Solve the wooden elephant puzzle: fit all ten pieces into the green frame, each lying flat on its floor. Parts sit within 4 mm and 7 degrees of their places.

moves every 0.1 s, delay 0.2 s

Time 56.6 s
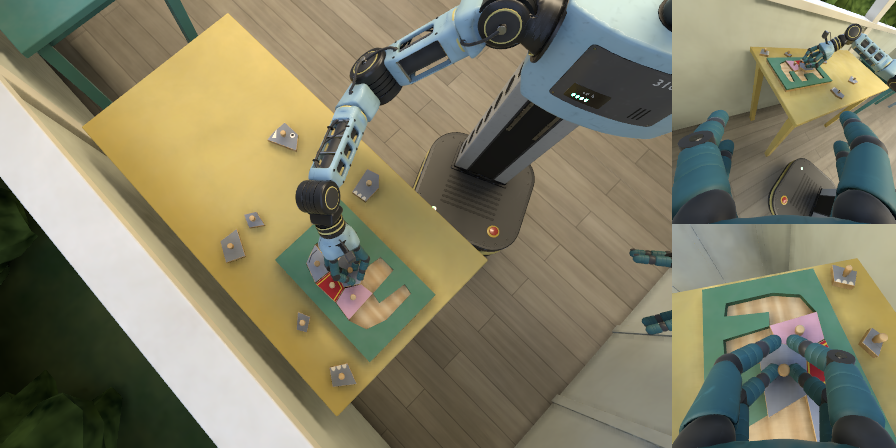C577 R506726273532574440413498451004t519490631i519510631m481512632r481488632e519692376 L637682261415552495477470592112t519566631i519434631m481434631r481566631e729692313

R500501502499498498500
R501503503499496497500m500481491
R501504502r500520491
R501504501r500520490
R500503501500500499500
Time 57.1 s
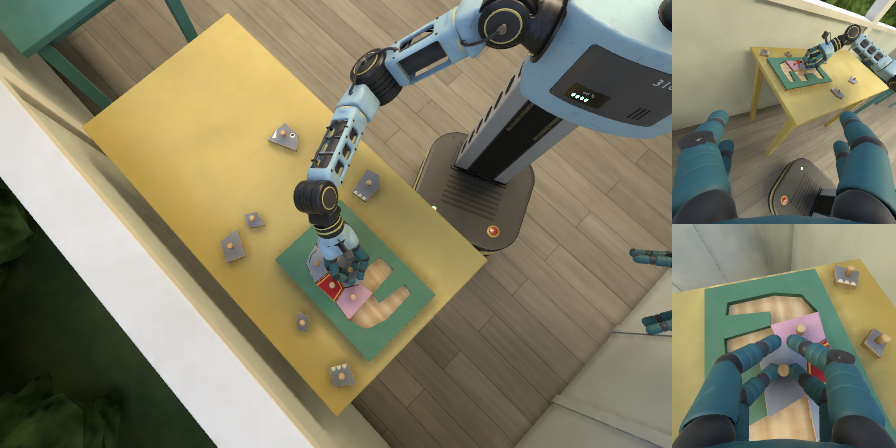C577 R506727274535572441414500449004t519490631i519510631m481512632r481488632e520692376 L637682261415552495477470592112t519566631i519434631m481434631r481566631e729692313

R500501500m500480491r500521490
R499500500m500480490
hold
R500501500r500522490
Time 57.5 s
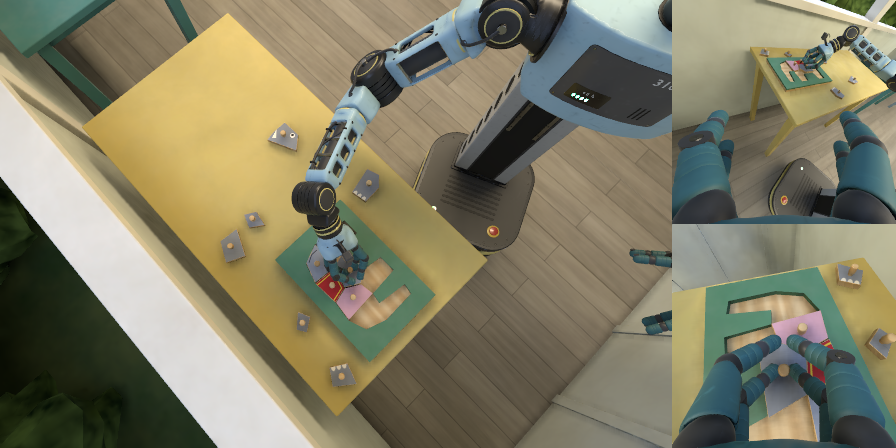C577 R506728274536572441414501449004t519490631i519510631m481512632r481488632e520692375 L637682261415552495477470592112t519566631i519434631m481434631r481566631e729692313

R501503500m500479490r500522489
R501505501
R501506501
R501505501m500479489r500523489
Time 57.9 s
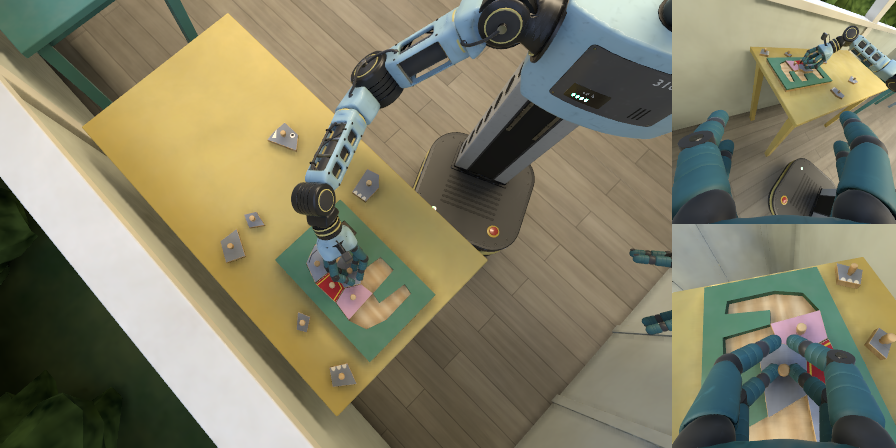C577 R506729273536572441414501449004t519490631i519510631m481512632r481488632e520692375 L637682261415552495477470592112t519566631i519434631m481434631r481566631e729692313

R501504501m500478489
Rr500523488
hold
Rr500524488
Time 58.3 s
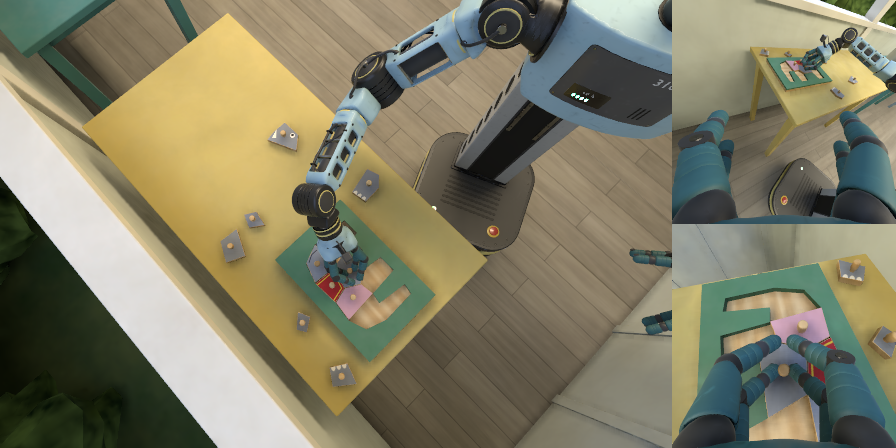C577 R506730273536572441414501449004t519490631i519510631m481512632r481488632e520693375 L637682261415552495477470592112t519566631i519434631m481434631r481566631e729692313

hold
Rm500477488
R500500501r500524487
Rr500525487
R501500500m500476488
Rt500492500i500508500m500485490r500517489
R501500499m500486490r500515489
Rt500493500m500487490r500514490
Rm500488492r500513491
Rm500489493r500512493
